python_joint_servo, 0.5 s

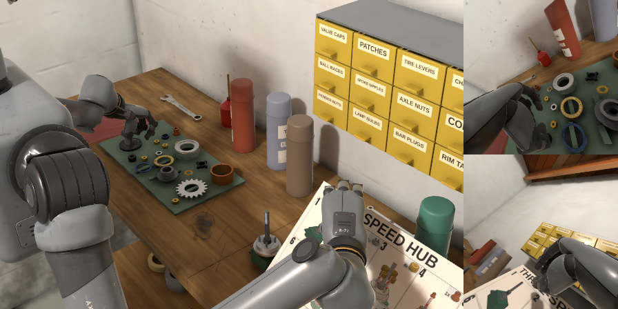R joints -10 22 41 120 109 -71 -56, 472 -358 1131, 62 55 -56, 40 39 83, 12, tips 17 32 124, 25 61 124, 6 61 124, -14 61 121. L joints -12 71 -23 136 15 -71 79, 442 316 966, 1 0 -100, -92 -38 -1, 12, tips 17 -27 108, 26 -66 109, 6 -43 75, -13 -40 67. Torso joints 753. Base. Camera -139 -918 1780, 48 68 -54, 80 -60 -5
right.servo_j([-0.183, 0.384, 0.710, 2.098, 1.905, -1.240, -0.984])
right.gripper.move(0.012)
right.move_thumb(0.017, 0.032, 0.124)
right.move_index(0.025, 0.061, 0.124)
right.move_middle(0.006, 0.061, 0.124)
right.move_ring(-0.014, 0.061, 0.121)
left.servo_j([-0.209, 1.236, -0.396, 2.380, 0.259, -1.246, 1.382])
left.gripper.move(0.012)
left.move_thumb(0.017, -0.027, 0.108)
left.move_index(0.026, -0.066, 0.109)
left.move_middle(0.006, -0.043, 0.075)
left.move_ring(-0.013, -0.040, 0.067)
torso.move(0.753)
base.move(0.000, 0.000, 0.000)

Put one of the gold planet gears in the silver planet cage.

right.move_thumb(0.017, 0.032, 0.123)
right.move_index(0.025, 0.061, 0.125)
right.move_middle(0.006, 0.061, 0.125)
left.servo_j([-0.208, 1.212, -0.432, 2.342, 0.213, -1.223, 1.385])
left.move_thumb(0.017, -0.026, 0.108)
left.move_middle(0.006, -0.043, 0.074)
left.move_ring(-0.013, -0.040, 0.068)
